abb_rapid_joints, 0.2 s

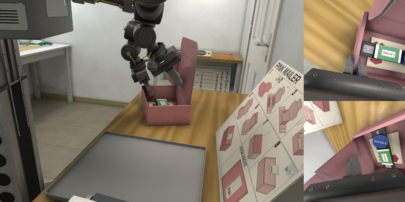R joints 88 16 -108 111 -66 -46 99, 564 -76 152, 61 13 -78, -79 20 -59, 0. L joints 81 10 -119 111 -72 -42 18, 470 117 43, 42 4 -91, 8 -100 0, 9. Torso joints 777. Base. Camera 430 -897 383, 4 94 -35, 100 -4 3
T_ROB_R: MoveAbsJ [88.1,16.0,-107.7,110.9,-66.3,-46.4,99.4], vmax, fine, tool0;
T_ROB_R: g_MoveTo 0.0;
T_ROB_L: MoveAbsJ [81.5,10.1,-119.1,111.3,-71.8,-42.5,17.9], vmax, fine, tool0;
T_ROB_L: g_MoveTo 8.9;
Set_torso [776.8];
Set_base [0.0,0.0,0.0];

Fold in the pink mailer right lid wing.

T_ROB_R: MoveAbsJ [88.4,10.0,-108.0,103.1,-70.7,-45.7,102.3], vmax, fine, tool0;
T_ROB_L: MoveAbsJ [81.5,10.0,-119.3,111.5,-71.9,-43.1,17.7], vmax, fine, tool0;
T_ROB_L: g_MoveTo 0.0;
Set_base [-0.1,0.0,0.0];
